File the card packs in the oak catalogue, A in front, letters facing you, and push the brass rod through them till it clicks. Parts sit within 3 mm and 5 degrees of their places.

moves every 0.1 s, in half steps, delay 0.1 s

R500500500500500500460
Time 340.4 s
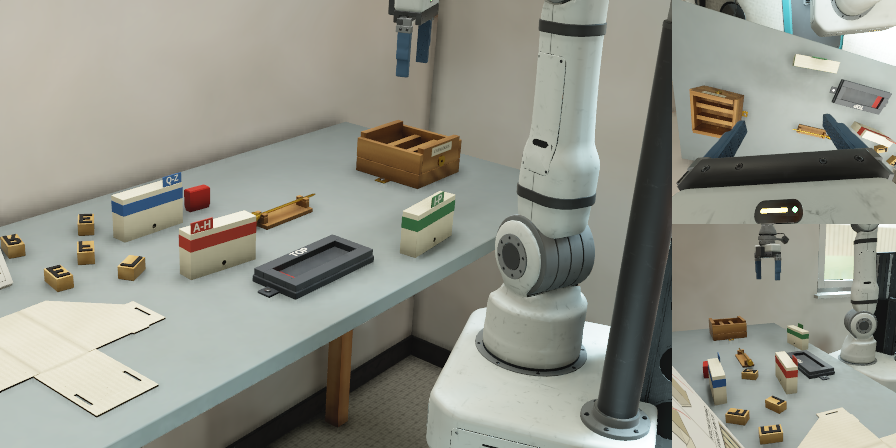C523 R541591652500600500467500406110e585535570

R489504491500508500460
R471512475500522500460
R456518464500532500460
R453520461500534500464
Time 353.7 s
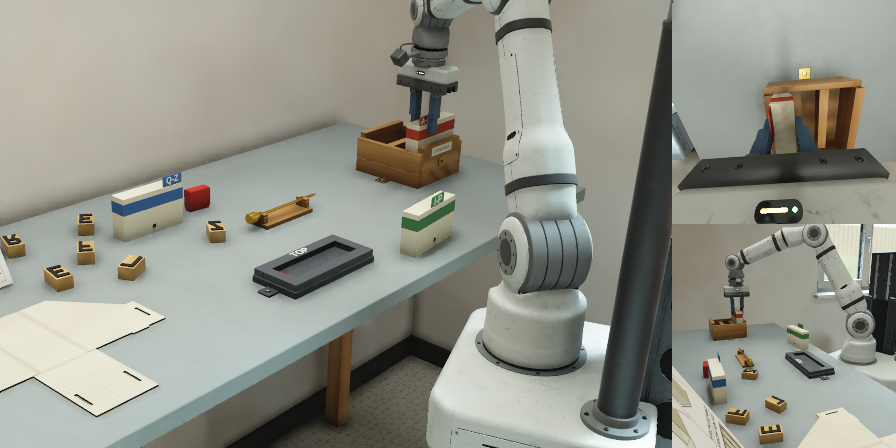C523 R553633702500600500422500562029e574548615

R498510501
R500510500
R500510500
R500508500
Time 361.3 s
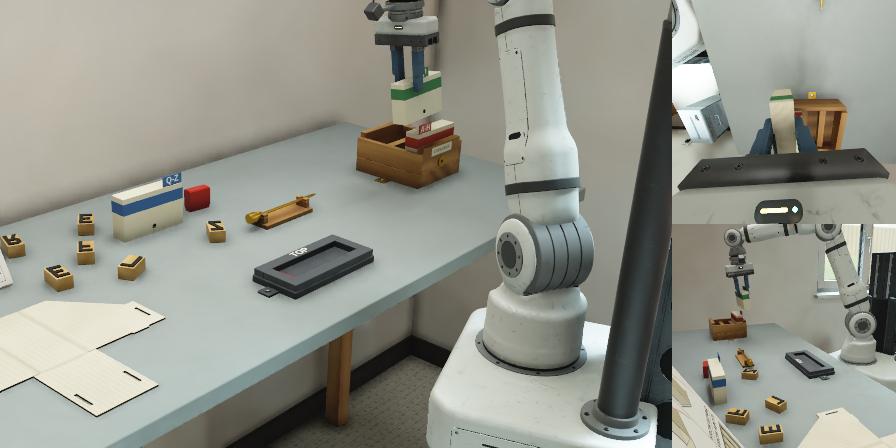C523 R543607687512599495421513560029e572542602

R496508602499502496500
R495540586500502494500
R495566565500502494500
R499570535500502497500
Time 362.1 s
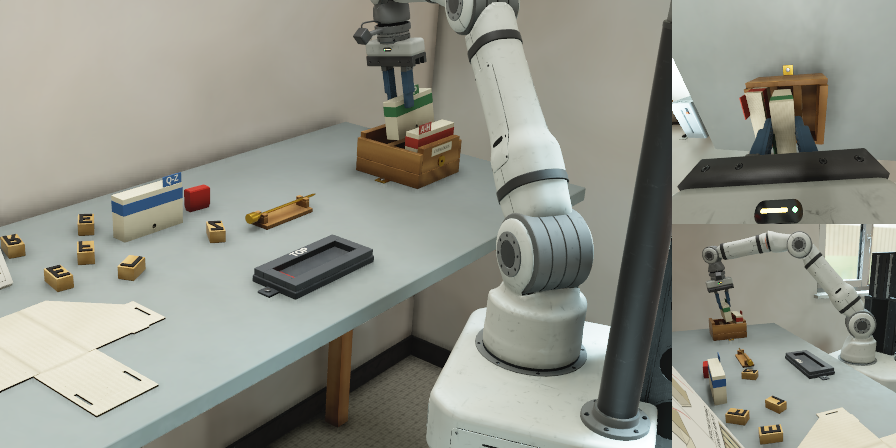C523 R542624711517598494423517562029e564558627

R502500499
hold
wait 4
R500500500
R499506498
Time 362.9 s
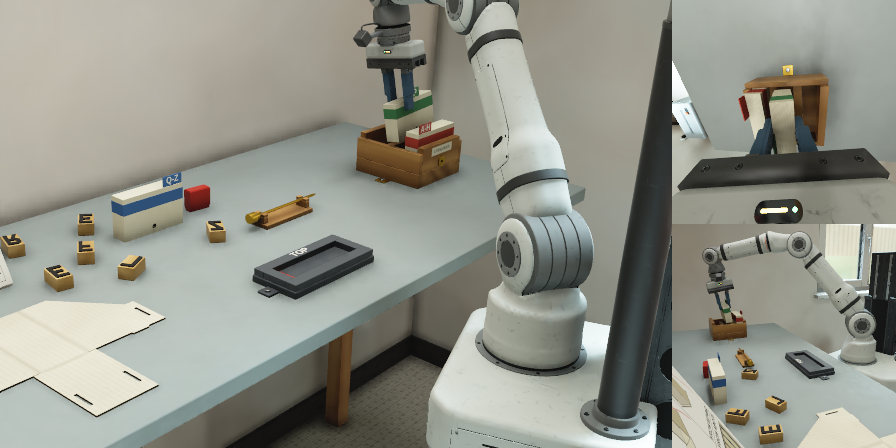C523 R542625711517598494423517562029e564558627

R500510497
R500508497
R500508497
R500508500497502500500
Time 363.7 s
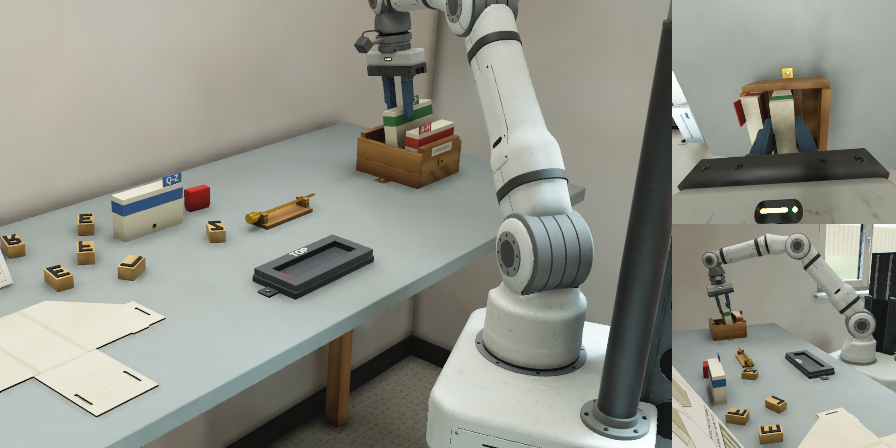C523 R542629711514598490423518562029e564560630

R497508503
R500508500501500502500
R502508499504500505500
R503506497507500508500
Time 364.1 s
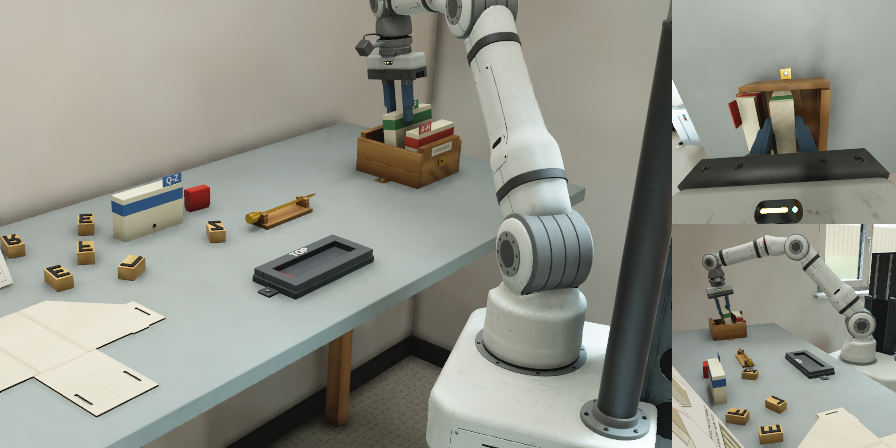C523 R542631711513599490423516562029e564560630

R505504496508500509500
R505506496507500508500
R505506496507500508500
R505504496507500508500
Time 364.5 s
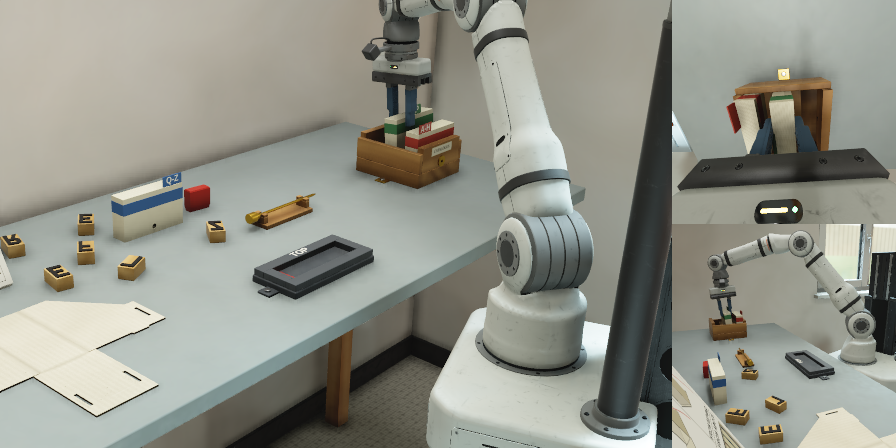C523 R543633710507600495422508563029e567557627

R505504496507500508500
R503506497505500509500
R503508497
R503508500503500503500
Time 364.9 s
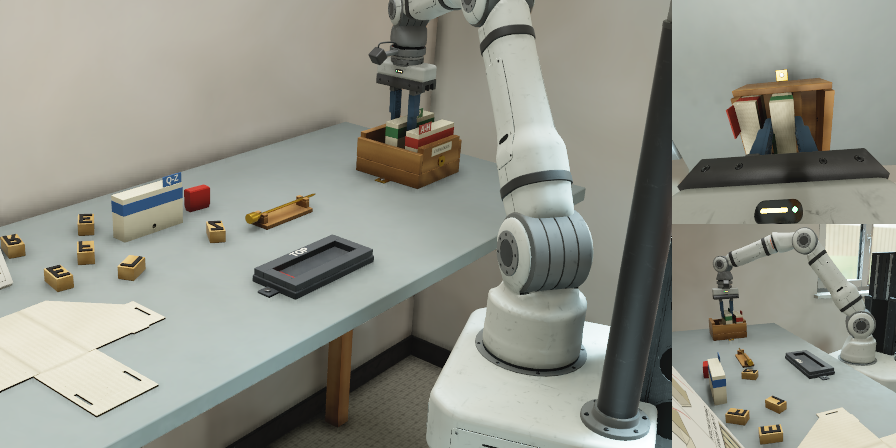C523 R544634710501600499422501563029e569554624

R500510500
R502510499
R500506500
hold
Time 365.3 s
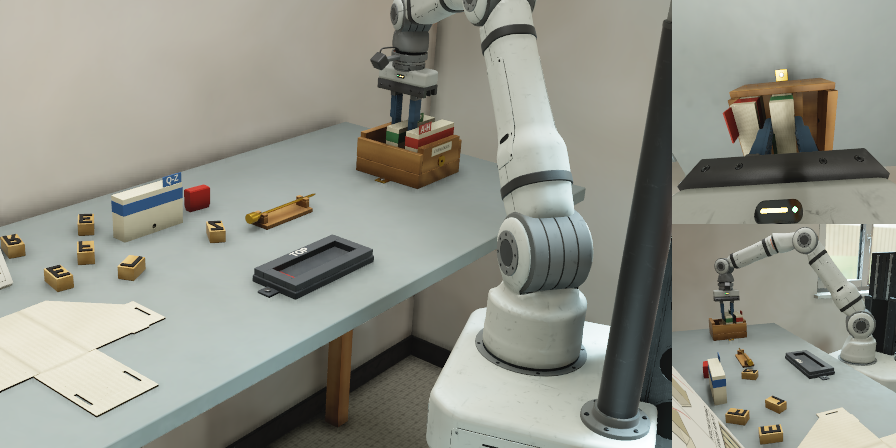C523 R544636710500600500422500563029e569554623

R500502500
hold
hold
R500498500
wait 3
R500500500500500500510
R500500500500500500507
hold
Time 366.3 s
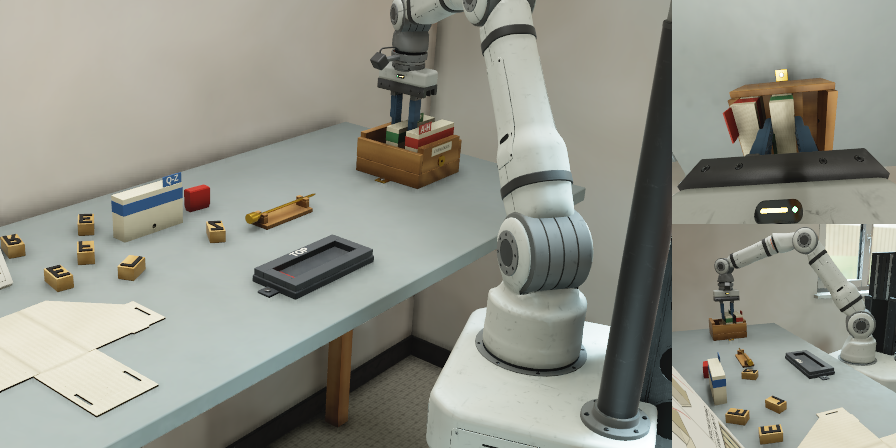C523 R544636710500600500422500563029e569554623

hold
hold
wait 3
R499472498
R495442497500500500518
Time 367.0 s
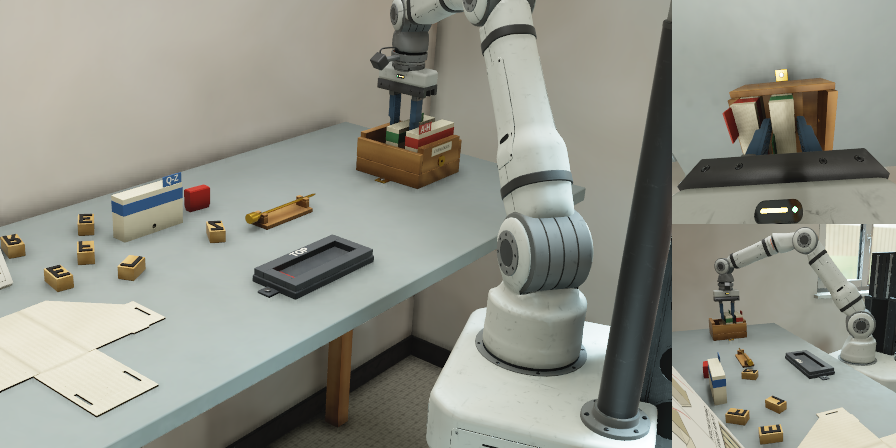C523 R544636710500600500422500563036e569554624

R485418489
R473412478
R452422463
R434442449
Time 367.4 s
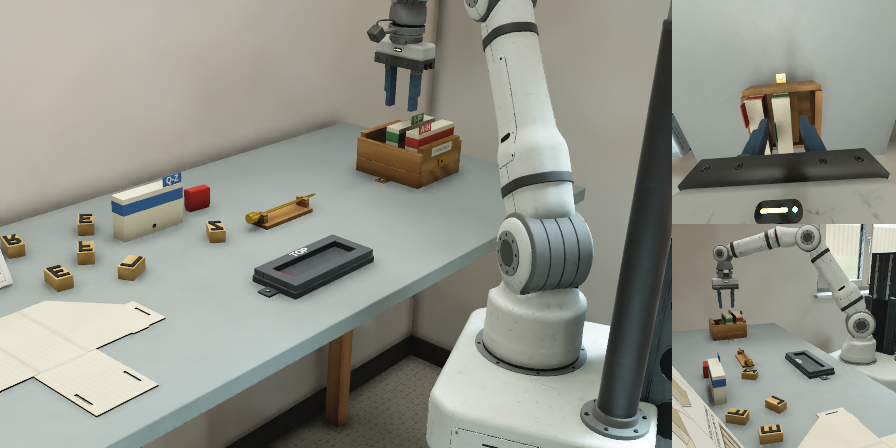C523 R541621707500600500422500563047e569551619

R422468441
R418488436500502500500
R417502435
R417510435
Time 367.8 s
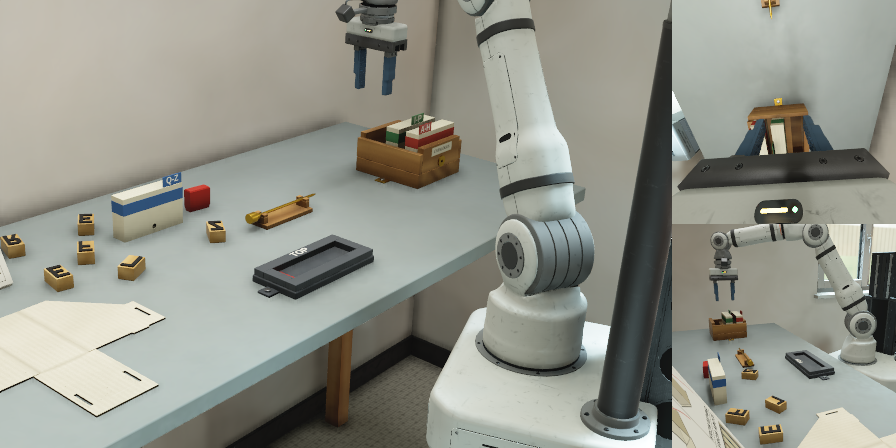C523 R522613693500600500423500563054e563547609

R417510435
R415510433
R415512433
R417512435
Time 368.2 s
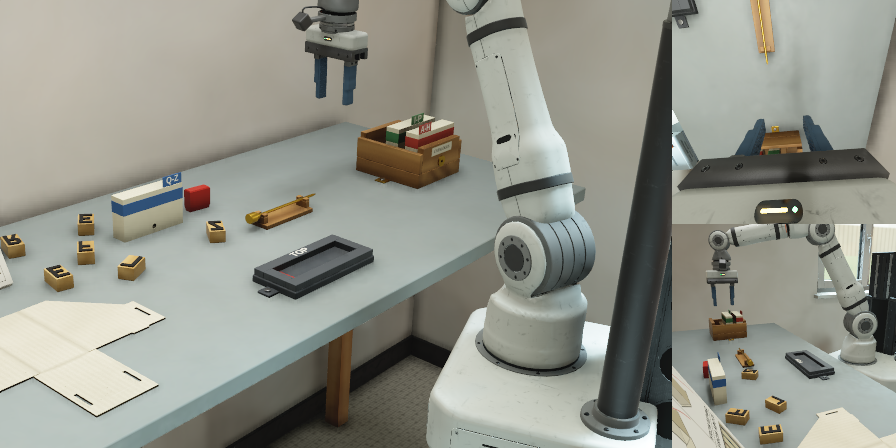C523 R506615681500600500423500563054e559546605

R418512436
R417512435
R417512435
R417512435500502500500
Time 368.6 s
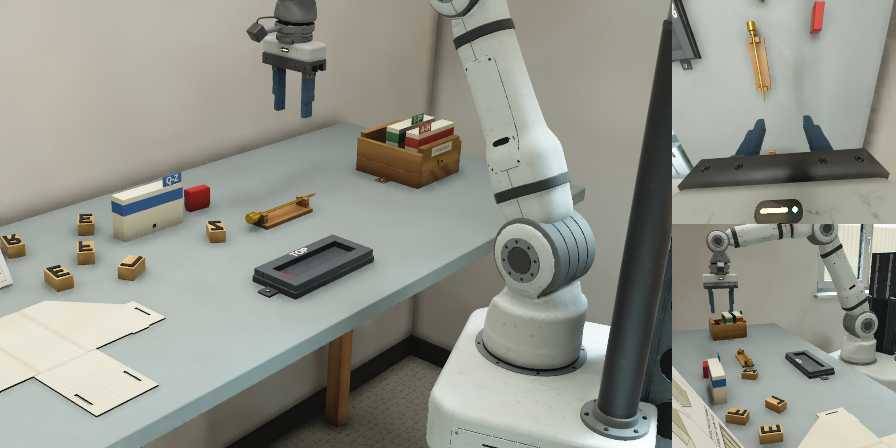C523 R486618665500600500423500563054e551547600

R417512435
R417512435
R417512435498500501500
R417512435
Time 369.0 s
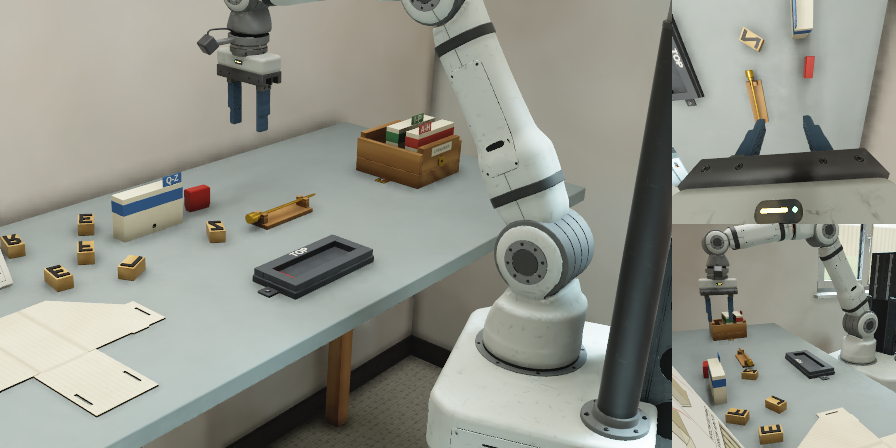C523 R469620652501600501423500564054e544550598

R417512435
R417512435
R417512435
R417514435
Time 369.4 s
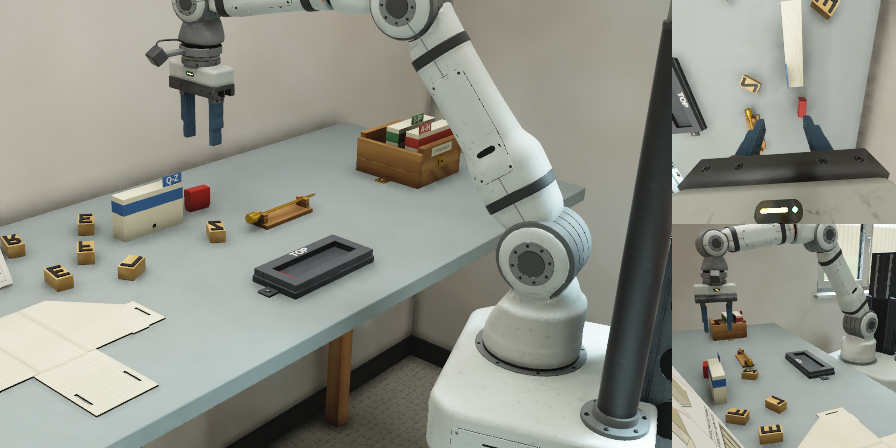C523 R449623636500600500423500564054e530557594

R418516436
R422520438500502500500
R440524452
R458528467
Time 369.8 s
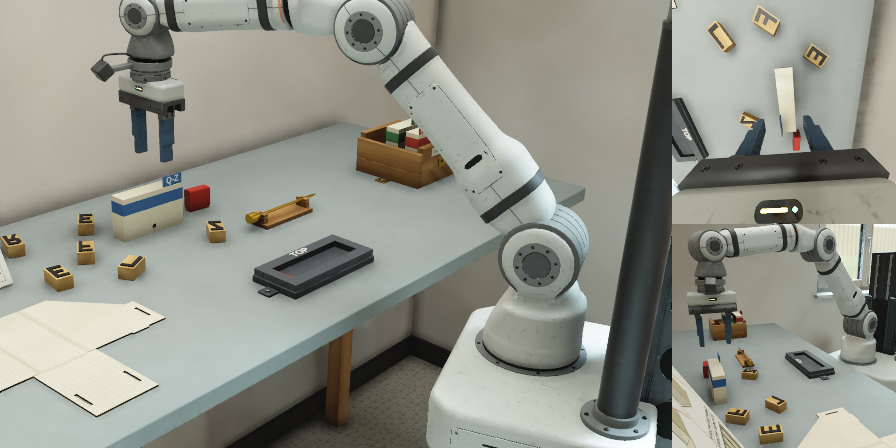C523 R433626624501600500424501565054e520564592

R481524485
R493518495
R500512500
R501508502
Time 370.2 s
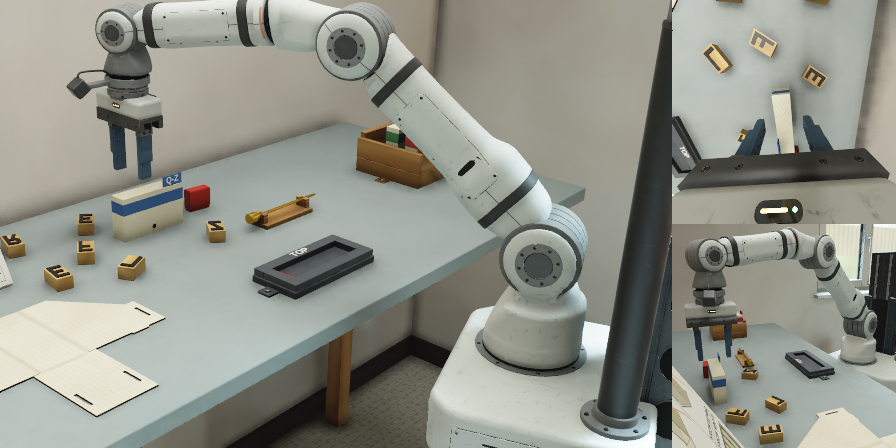C523 R428632620501600500424501565054e515568590

hold
hold
hold
R504520499500498500488
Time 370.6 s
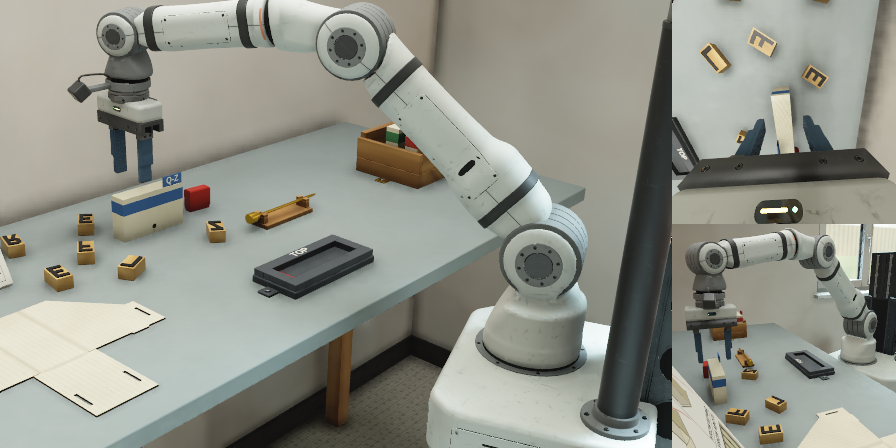C523 R428633620501600500424500565054e515568590

R507540499500498503500
R506546500
R503540500
R500528500
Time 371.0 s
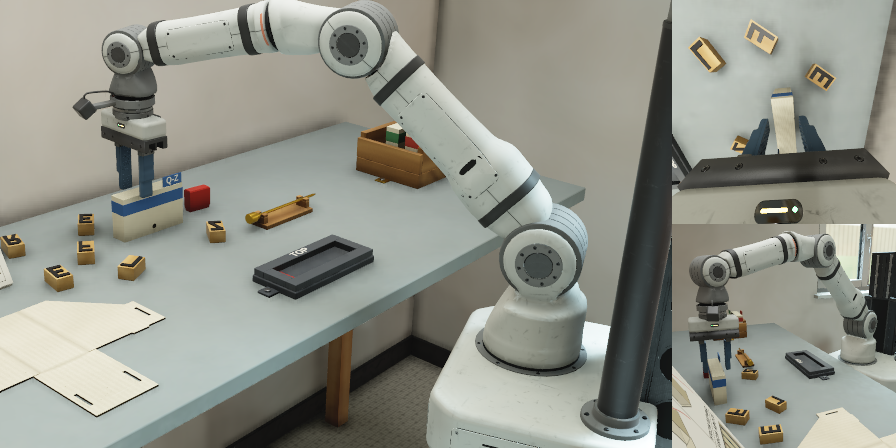C523 R429640620499600500423500564042e516567590

R500516500500498500477
R500506500
R500504500
hold
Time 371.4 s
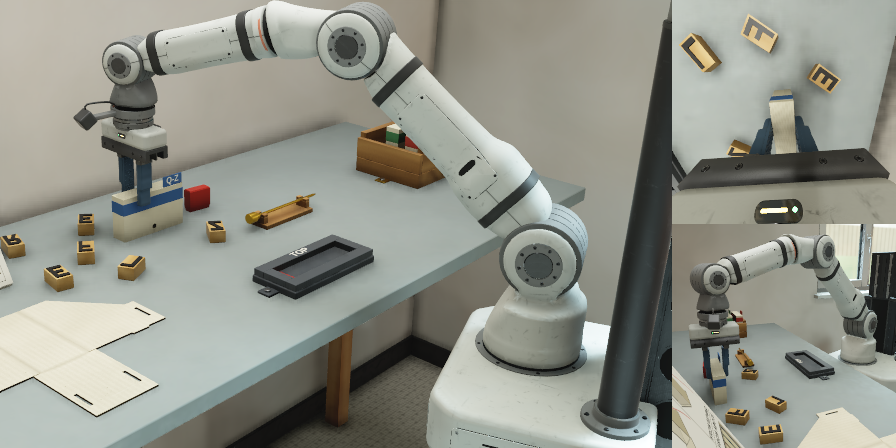C523 R429644620499600500423500563029e515568591

hold
R503474503
R511444509
R531424526
R551426546502500499500
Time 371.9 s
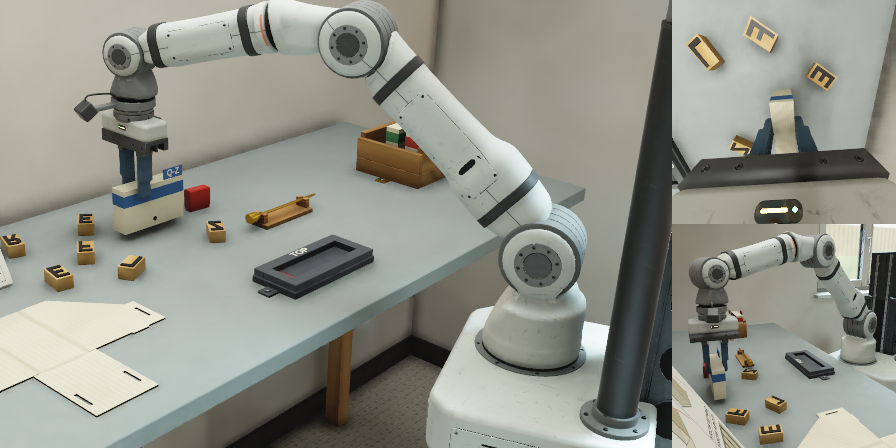C523 R429638621499600500423500563029e517567591

R565442563
R575462568
R580476571502500499500
R579484572
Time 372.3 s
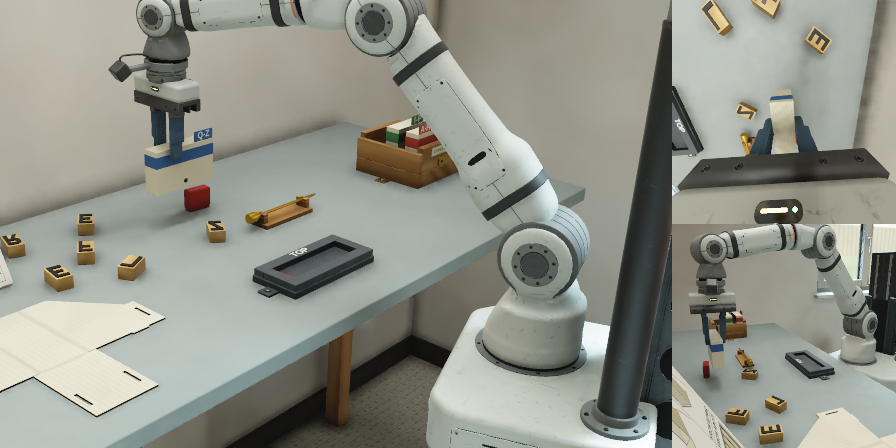C523 R445626635500600500423500563029e530557595

R579490572
R581492572502500496500
R581492572
R580492574
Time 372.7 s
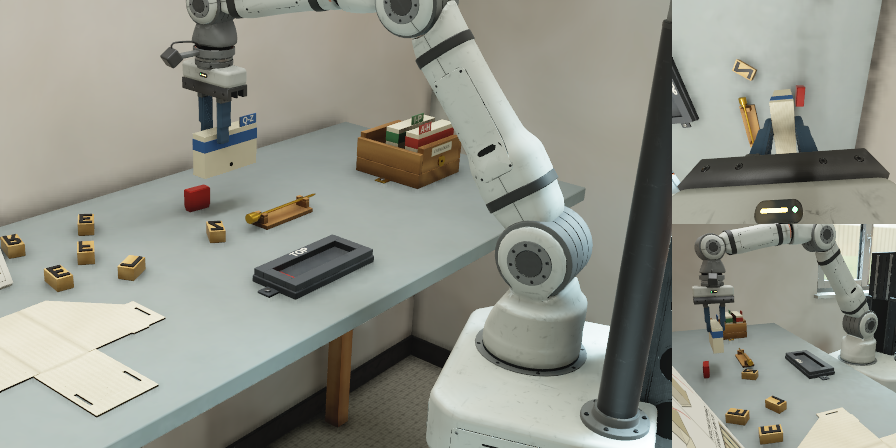C523 R462624650501600501423500563029e539552599

R580490574
R580490574502500499500
R580492574
R580492574503500497500
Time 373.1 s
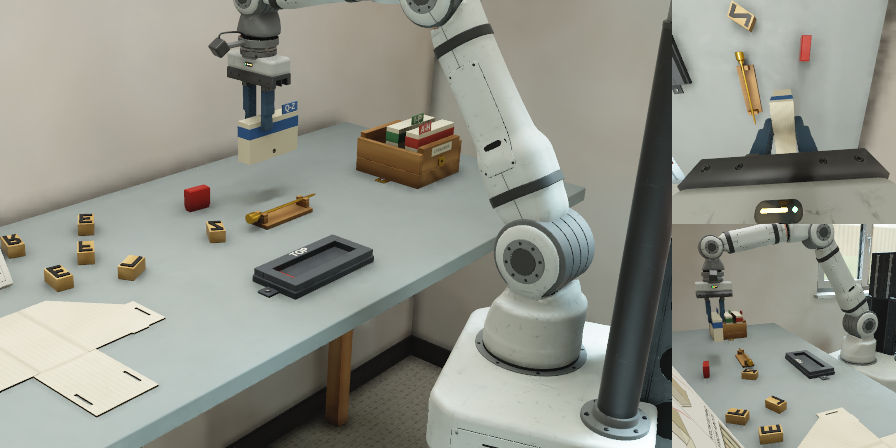C523 R478622664501600501423500563029e546551603

R581490572
R580490571
R580492574502500499500
R580492574
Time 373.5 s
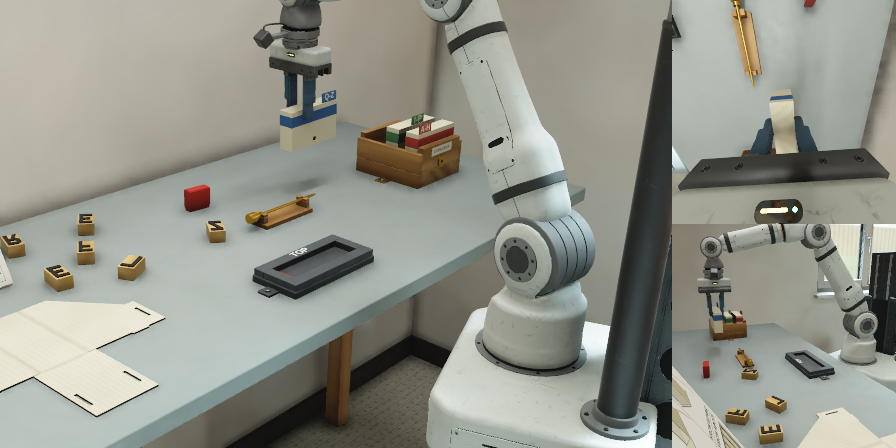C523 R495621680502600502423500563029e553550608

R579492572
R579492572503500497500
R580494574
R580494574
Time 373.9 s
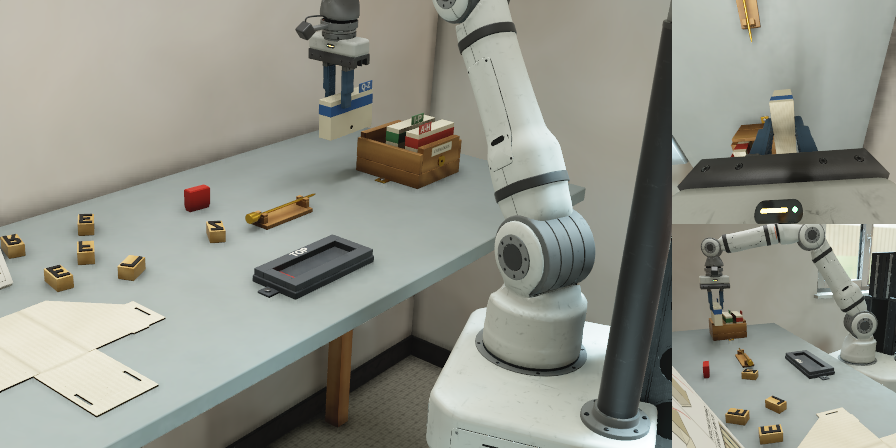C523 R515619698503600504423500563029e559552617

R580500574
R576506569502498499500
R559518552
R537526534502500499500
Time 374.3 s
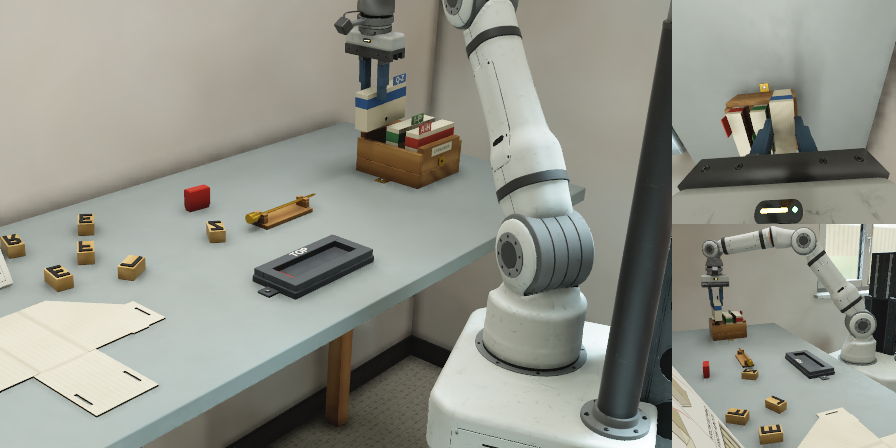C523 R530620712503600504422500563029e563556624

R517524514
R505516503
hold
R499500498
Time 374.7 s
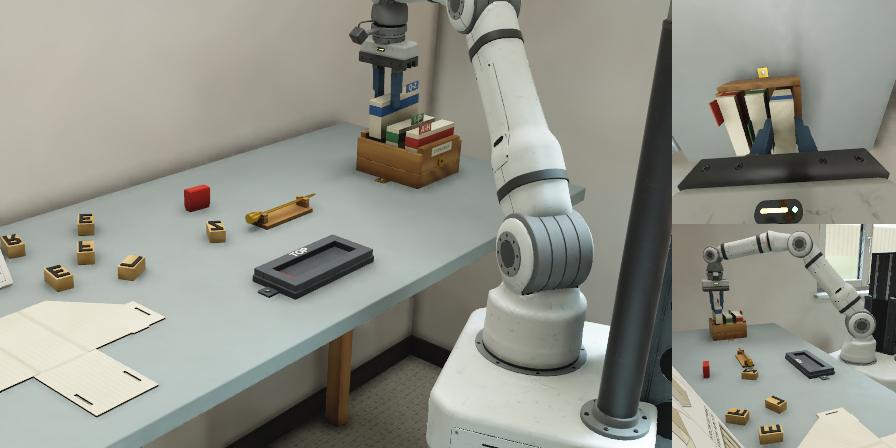C523 R535625716504600504422501563029e564558627

hold
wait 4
R498498501
R496502501
R496506501
